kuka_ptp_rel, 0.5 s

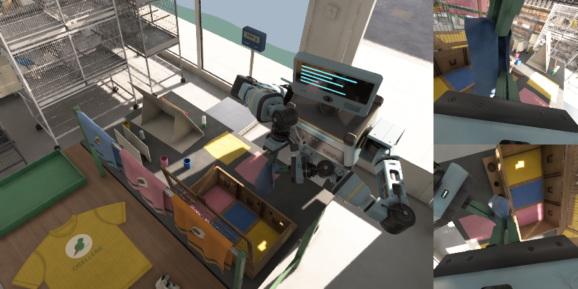R joints 153 15 -90 86 110 -96 -15, 506 -25 304, 19 1 -98, 98 -4 19, 8. L joints 109 41 -78 135 29 -42 59, 469 -25 218, 53 -81 -24, -84 -55 0, 2. Torso joints 338. Base. Camera 1252 377 1242, -51 -48 -72, -69 73 0

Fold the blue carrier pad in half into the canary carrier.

R: PTP_REL {A1 1.45, A2 -0.68, A3 -2.41, A4 -0.95, A5 3.00, A6 0.78, A7 17.24}
R: GRIP(5.1)
L: PTP_REL {A1 8.61, A2 6.07, A3 -4.77, A4 0.36, A5 15.18, A6 6.07, A7 -7.69}
L: GRIP(0.0)
